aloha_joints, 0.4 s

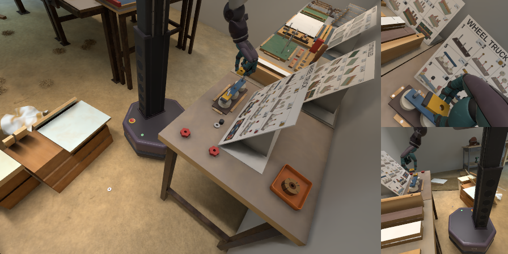R joints -6 60 7 123 -6 -38 -11, 438 131 964, 0 0 -100, 91 42 0, 25, tips 15 25 124, 23 65 126, 6 65 125, -10 43 56, -22 42 51. Torso joints 926. Base. Camera 794 -542 1412, -40 48 -78, 61 77 17
[-0.111, 1.039, 0.130, 2.147, -0.098, -0.669, -0.190, 0.26, 0.015, 0.025, 0.124, 0.023, 0.065, 0.126, 0.006, 0.065, 0.125, -0.010, 0.043, 0.056, -0.022, 0.042, 0.051, 0.926, 0.000, 0.000, 0.000]

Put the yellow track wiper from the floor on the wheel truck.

[-0.323, 1.090, 0.139, 2.080, 0.214, -0.688, -0.192, 0.10, 0.016, 0.045, 0.118, 0.022, 0.054, 0.123, 0.006, 0.055, 0.121, -0.010, 0.042, 0.056, -0.022, 0.042, 0.051, 0.926, 0.000, 0.000, 0.000]
